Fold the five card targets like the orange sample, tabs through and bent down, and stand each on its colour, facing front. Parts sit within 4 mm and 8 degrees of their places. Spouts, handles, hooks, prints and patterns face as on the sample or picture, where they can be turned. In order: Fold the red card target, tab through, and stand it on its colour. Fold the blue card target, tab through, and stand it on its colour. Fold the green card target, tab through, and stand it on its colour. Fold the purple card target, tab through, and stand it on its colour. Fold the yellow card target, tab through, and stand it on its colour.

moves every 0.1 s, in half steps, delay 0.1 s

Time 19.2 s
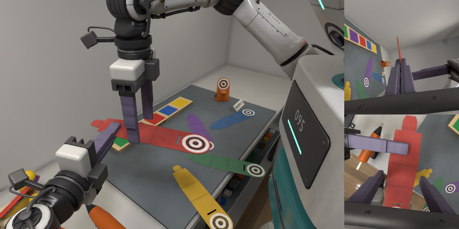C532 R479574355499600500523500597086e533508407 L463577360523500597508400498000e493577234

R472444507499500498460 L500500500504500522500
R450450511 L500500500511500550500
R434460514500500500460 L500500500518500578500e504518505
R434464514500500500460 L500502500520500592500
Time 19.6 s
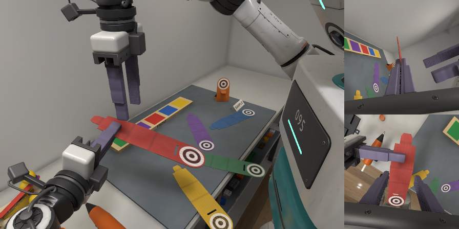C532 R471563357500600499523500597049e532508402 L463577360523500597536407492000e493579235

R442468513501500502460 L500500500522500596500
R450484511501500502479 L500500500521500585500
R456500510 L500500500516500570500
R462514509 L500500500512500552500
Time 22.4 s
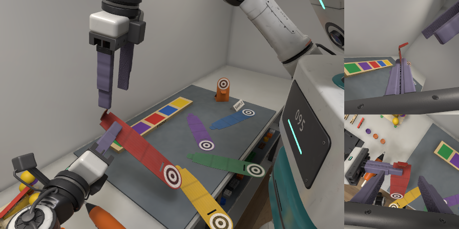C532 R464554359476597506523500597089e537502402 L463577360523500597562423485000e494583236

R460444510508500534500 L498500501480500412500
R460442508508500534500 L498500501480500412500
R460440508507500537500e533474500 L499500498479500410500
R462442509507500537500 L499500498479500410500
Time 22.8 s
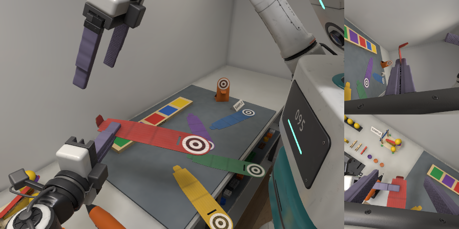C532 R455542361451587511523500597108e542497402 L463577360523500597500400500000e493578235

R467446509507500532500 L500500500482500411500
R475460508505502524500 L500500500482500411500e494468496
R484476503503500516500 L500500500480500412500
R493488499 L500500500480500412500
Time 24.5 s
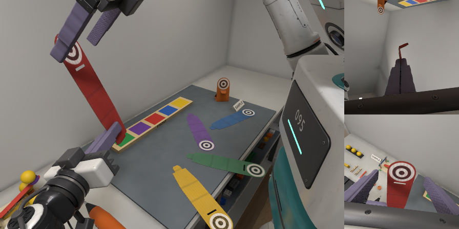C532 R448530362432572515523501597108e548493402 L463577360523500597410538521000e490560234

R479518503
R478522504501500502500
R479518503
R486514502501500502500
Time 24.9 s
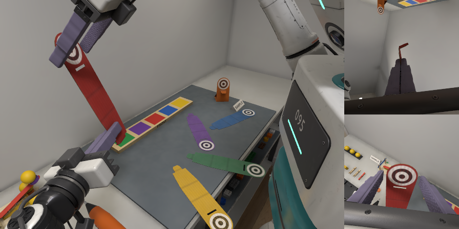C532 R444535363432571516523500597082e546494402 L463577360523500597410538521000e490560234

R492506502
hold
hold
R500500500500500500479
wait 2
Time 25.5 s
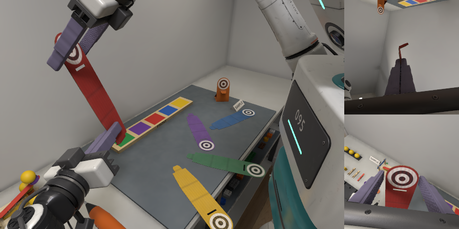C532 R442536363431571516523500597082e545495402 L463577360523500597410538521000e490560234

hold
hold
hold
R502498499 L500500500501500502500
R510496497500500500493 L500500500504500518500
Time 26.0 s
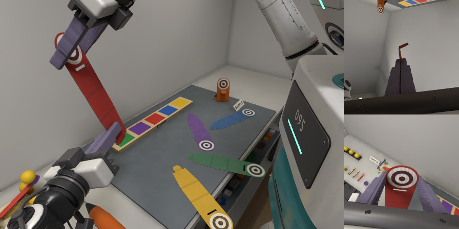C532 R442536363431571516523500597067e545495402 L463577360523500597410537521000e490560234

R520494495 L500500500508500536500
R531492494500500500504 L500500500513500554500
R537494493 L500500500515500568500
R545498492 L500500500518500583500e502516499
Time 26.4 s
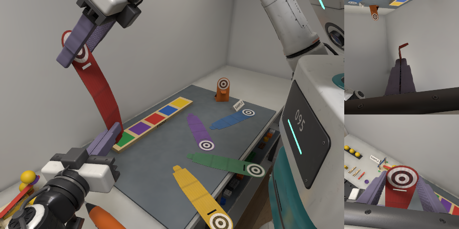C532 R447534362431571516523500597067e547494403 L463577360523500597403505523000e490563234

R550504489 L500500500520500592500
R550512489 L502500499523500598500
R547518491499500498500 L502500499523500598500
R542524491 L500500500523500598500
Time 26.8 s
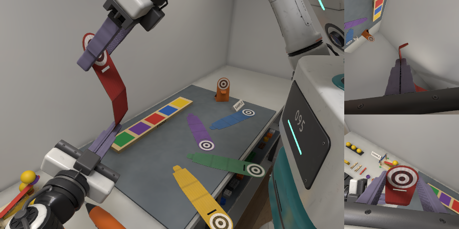C532 R458536360431570516523500597067e553491405 L463577360523500597424438518000e491568233

R539530493e519490507 L500500500523500598500
R532536493 L500502500523500598500
R528538493 L500502500523500598500
R520540495 L500502500523500598500
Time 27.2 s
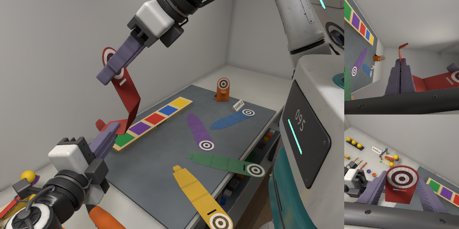C532 R466543358431570516523500597067e557489407 L463577360523501597488401504000e492574234

R513542496497500499500 L500500500523500598500
R506542499 L500500500523500598500
R500540500 L500500500523500598500e504524509
R494538501 L500500500522500596500
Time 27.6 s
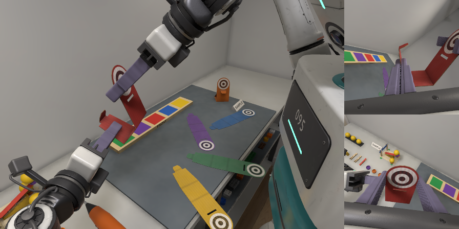C532 R468552358431571516523501597067e557490408 L463577360523501597558420487000e494581235

R492534502 L500500500524500595500
R488528503 L500500500522502587500
R487522502 L498500501519500575500
R487516502 L500498500516500561500
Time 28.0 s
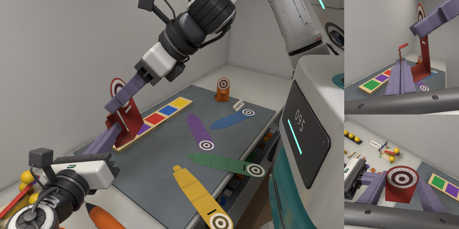C532 R466559358431571516523501597067e554492407 L463577360523501597595477478000e495586237

R492510502 L500498500513500545500
R496504500 L500498500507500523500
L500500500503500507500
R500500500
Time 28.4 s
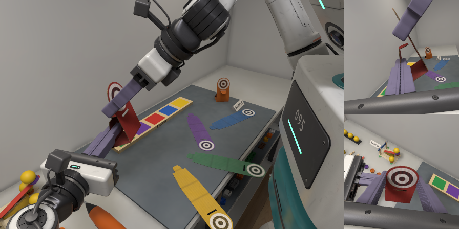C532 R464561359431571516523501597067e552492407 L463577360523501597597506477000e496589238

hold
hold
R500502500 L500498500503500507500
R500506500 L500498500505500515500
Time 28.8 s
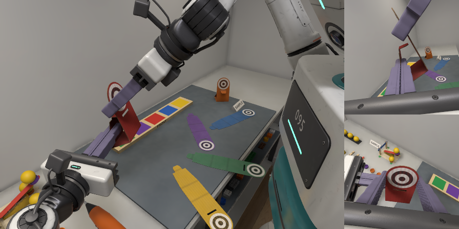C532 R464561359431571516523500597067e552492407 L463577360523501597597507477000e496589238

R500508500 L500500500506500517500
R497508499e501498497 L500500500506500517500
R496506500 L500498500505500520500
R496506500 L500500500507500523500
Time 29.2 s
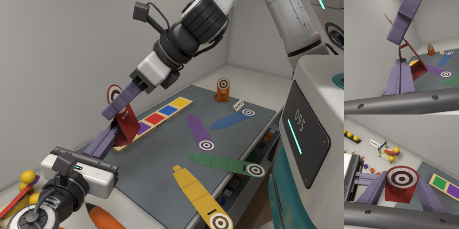C532 R464563359431571516523500597067e552492406 L463577360523501597595521478000e497590239

R494506501 L500500500509500529500
R492506502 L500500500508500531500
R492504502 L500498500508500531500
R494504501 L500500500508500530500
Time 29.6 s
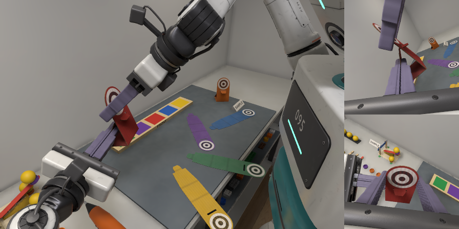C532 R462564359431571516523501597067e551493406 L463577360523501597588542479000e497592240

R496506500498498501500 L500500500506500522500
R498508501 L500500500503500512500
R500506500 L502498499503502505500
L502498499504502503500
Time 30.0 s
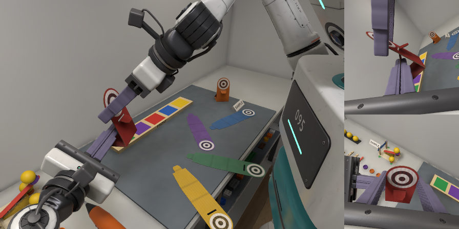C532 R461565359431571515523501597067e550494406 L463577360522501597581555481000e498593240

hold
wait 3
L500496500
hold
hold
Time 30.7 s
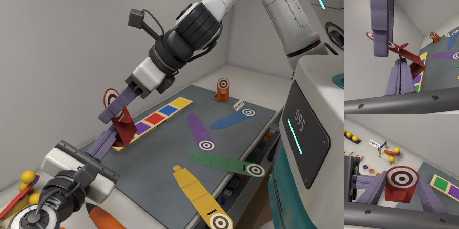C532 R461565359431571516523501597067e550494406 L463577360523501597581556481000e498593241

hold
B500500496
B500500486
B500500471
R499502503 L504498503 B500500456
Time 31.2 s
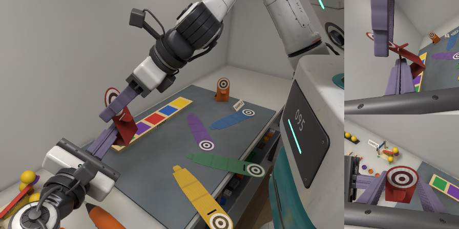C532 R462565361431570517525501597067e551493407 L464577362524501597580556479000e496593242

B500500444
R501504502 L504498503 B500500436
R501502502 B500500432
B500500431
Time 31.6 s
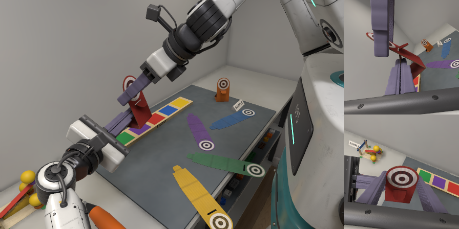C532 R471565381435571528540501592067e566494412 L472577382540501592576555467000e485593258

B500500434
B500500440
B500500450
B500500462
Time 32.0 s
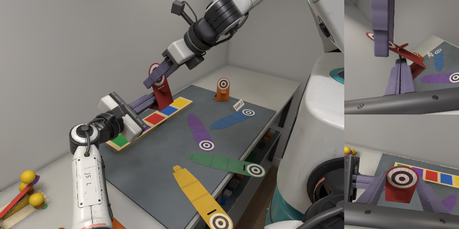C532 R486565404442571540558501582067e585494414 L488577404557501582568555452000e475593280

R497502499 B500500476
R496502497 L498498496
hold
R496502497 L498498496
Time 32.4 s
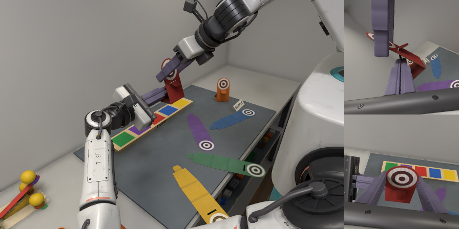C532 R493565412445571545564501577067e593494414 L495577412564501577564555446000e472593289

hold
hold
R500500500 L500500500500500500511
hold
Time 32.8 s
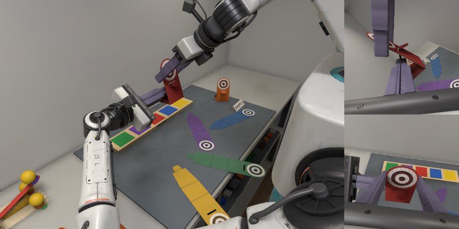C532 R492565411445571545564501577067e592494414 L494577411564501577564555447000e472593289

hold
hold
hold
hold
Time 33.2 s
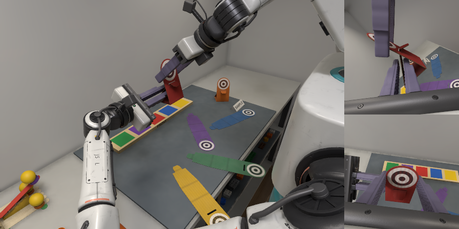C532 R492565411445571544563501577067e593494414 L494577411563501577564555447011e472593289

L499500498
R500500500502502499500 L491500491
L482500477
L468500462496500495500
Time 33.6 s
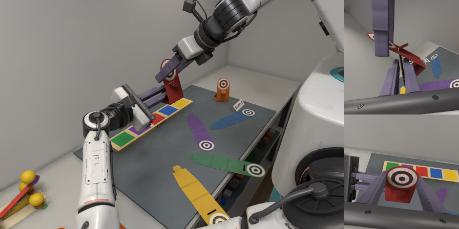C532 R492565411445571545564501577067e592494414 L493577410564501577564556447011e472593288

R499500503 L464500453489500487515
R499508512 L470502461482500476500
R496520524501500502500 L481502474471500463500
R492536544 L486502485461500452500
